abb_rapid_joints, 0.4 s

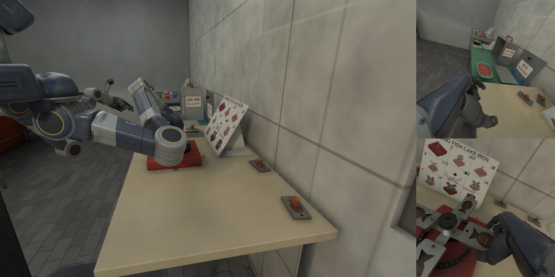R joints 52 76 -67 117 45 -109 96, 485 -238 168, 19 19 -96, 70 -72 0, 34, tips 16 13 124, 15 78 125, 6 45 63, -10 43 56, -22 42 51. L joints 10 39 -2 102 3 -78 66, 636 244 200, 66 -49 -58, -60 -80 0, 48, tips 14 -4 124, 15 -90 126, 6 -44 74, -10 -40 66, -21 -39 59. Torso joints 489. Base. Camera -161 -855 443, 79 52 -33, 56 -83 0
T_ROB_R: MoveAbsJ [52.2,75.8,-66.7,117.3,44.8,-108.9,95.6], vmax, fine, tool0;
T_ROB_R: g_MoveTo 33.5;
T_ROB_R: Set_thumb [15.7,13.0,124.4];
T_ROB_R: Set_index [15.4,78.3,125.4];
T_ROB_R: Set_middle [6.0,44.8,62.8];
T_ROB_R: Set_ring [-10.2,43.3,55.6];
T_ROB_R: Set_little [-21.9,41.9,50.8];
T_ROB_L: MoveAbsJ [9.6,38.9,-1.7,102.0,2.6,-78.0,66.3], vmax, fine, tool0;
T_ROB_L: g_MoveTo 48.0;
T_ROB_L: Set_thumb [14.5,-3.7,124.5];
T_ROB_L: Set_index [14.7,-89.8,125.7];
T_ROB_L: Set_middle [6.4,-43.6,73.9];
T_ROB_L: Set_ring [-9.8,-40.3,66.2];
T_ROB_L: Set_little [-21.4,-38.7,59.4];
Set_torso [488.6];
Set_base [0.0,0.0,0.0];

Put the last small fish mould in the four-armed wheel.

T_ROB_R: MoveAbsJ [54.2,78.0,-70.7,117.7,46.5,-105.2,98.3], vmax, fine, tool0;
T_ROB_R: g_MoveTo 18.7;
T_ROB_R: Set_thumb [17.0,31.9,122.2];
T_ROB_R: Set_index [17.1,59.6,122.1];
T_ROB_R: Set_middle [6.0,44.8,62.7];
T_ROB_R: Set_ring [-10.4,43.6,55.3];
T_ROB_R: Set_little [-21.5,41.9,50.8];
T_ROB_L: MoveAbsJ [9.6,39.0,-1.6,102.0,2.6,-78.2,66.3], vmax, fine, tool0;
T_ROB_L: Set_thumb [14.5,-3.8,124.5];
T_ROB_L: Set_index [15.1,-89.4,125.6];
T_ROB_L: Set_middle [6.2,-43.7,73.5];
T_ROB_L: Set_ring [-9.8,-40.3,66.3];
T_ROB_L: Set_little [-21.2,-38.7,59.5];
